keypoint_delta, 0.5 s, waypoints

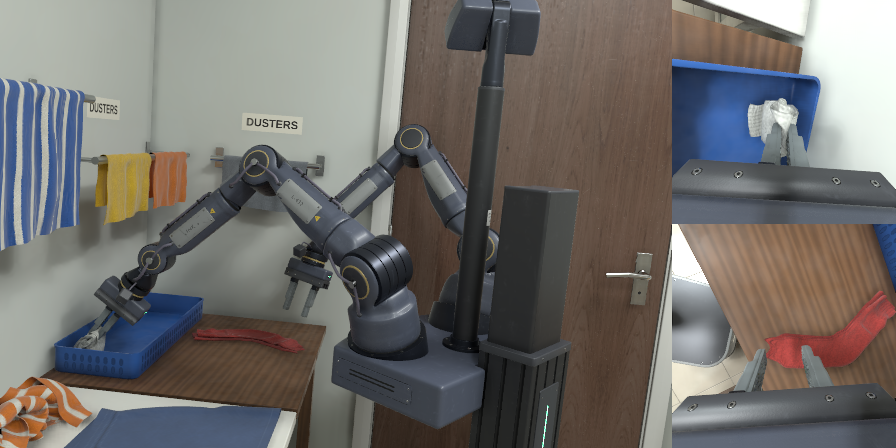R -68 440 1567, -27 95 -18, -89 -17 42, 44. L -504 474 1373, -58 81 2, -81 -58 3, 6. Base. Camera 552, 1 13 99, 100 -8 0

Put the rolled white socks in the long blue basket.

R500500500 L491516505533525490526512492 B500500500
